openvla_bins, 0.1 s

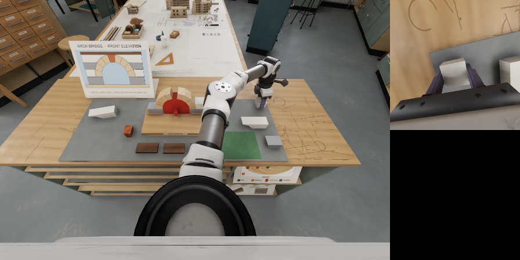R 369 -158 832, 17 56 81, 0 83 -56, 49. Base. Head 0 55. Camera 633, 0 -57 -82

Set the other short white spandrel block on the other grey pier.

115 123 120 127 122 119 93 128 128 128 128 128
